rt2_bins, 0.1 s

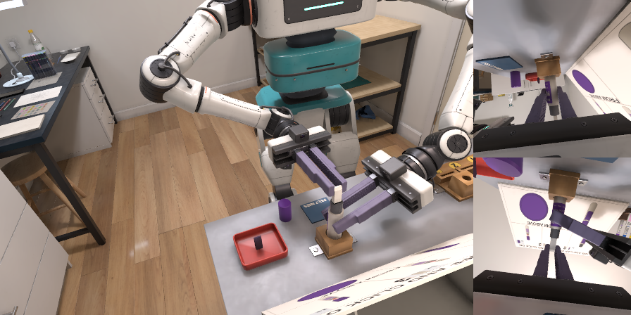R 568 -127 163, 99 17 0, -17 99 1, 14. L 578 -126 81, 21 -92 -33, 97 22 0, 27. Base. Camera 947 -297 540, -81 1 -59, 12 98 -14

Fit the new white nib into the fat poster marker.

0 128 128 124 128 128 128 255 128 128 128 128 128 128 255 128 128 128
